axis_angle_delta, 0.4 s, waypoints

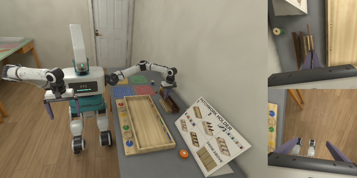R 430 -95 225, 0 0 -100, 0 -100 0, 128. L 237 681 103, 0 0 -100, 0 -100 0, 5. Base. Camera 1092 82 803, -80 27 -53, 28 96 7

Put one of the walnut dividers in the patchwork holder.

right position: 0.0 0.0 0.0
left position: 8.4 -8.4 0.3; rotation: 0.00 0.00 1.00 27.8; gripper: 0.0
base: 0.0 0.0 0.0
